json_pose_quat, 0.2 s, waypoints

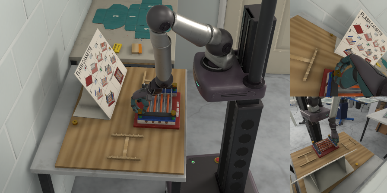R 399 -1 101, 0 0 -100, 87 -49 0, 15, tips 14 31 124, 23 61 125, 3 62 125, -10 42 56, -22 42 51. Base. Camera 482 1424 1345, -6 -77 -63, -100 9 -1
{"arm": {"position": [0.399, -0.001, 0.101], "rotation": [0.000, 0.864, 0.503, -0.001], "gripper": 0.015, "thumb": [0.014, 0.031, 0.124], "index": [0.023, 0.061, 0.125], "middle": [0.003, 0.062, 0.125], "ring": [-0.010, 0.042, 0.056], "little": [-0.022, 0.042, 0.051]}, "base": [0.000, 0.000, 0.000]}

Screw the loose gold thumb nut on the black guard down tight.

{"arm": {"position": [0.399, -0.002, 0.102], "rotation": [0.000, 0.867, 0.498, -0.001], "gripper": 0.002, "thumb": [0.017, 0.036, 0.123], "index": [0.023, 0.059, 0.124], "middle": [0.004, 0.059, 0.124], "ring": [-0.010, 0.043, 0.056], "little": [-0.021, 0.041, 0.052]}}
